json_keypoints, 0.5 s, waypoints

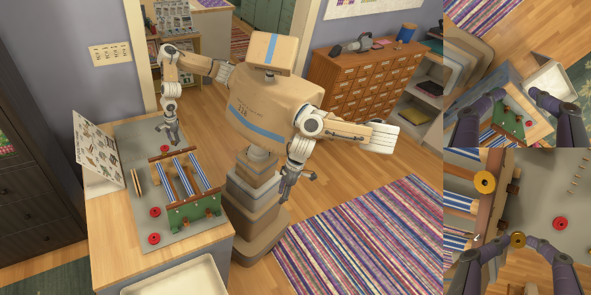R 380 -272 197, 0 0 -100, -4 -100 0, 21, tips 0 -18 146, 0 20 146. L 319 353 319, 17 0 -99, 79 60 14, 34, tips 0 26 146, 0 -25 147. Base. Camera 899 618 1116, -51 -52 -69, -74 68 3
{"right": {"points": [380.2, -271.4, 317.2, 380.9, -251.0, 197.1, 379.1, -292.4, 197.2], "thumb": [0.0, -17.7, 145.7], "index": [0.0, 20.3, 146.5]}, "left": {"points": [298.7, 353.4, 437.2, 340.7, 369.6, 322.6, 297.7, 336.9, 315.2], "thumb": [0.0, 26.1, 145.9], "index": [0.0, -25.0, 146.6]}, "base": [0.0, 0.0, 0.000]}

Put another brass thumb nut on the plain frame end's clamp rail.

{"right": {"points": [377.8, -231.7, 354.1, 369.7, -220.8, 234.1, 385.3, -242.4, 234.1], "thumb": [0.0, -4.7, 140.7], "index": [0.0, 0.5, 139.1]}, "left": {"points": [298.7, 354.0, 437.1, 340.6, 370.0, 322.5, 297.7, 337.3, 315.1], "index": [0.0, -24.8, 146.6]}}
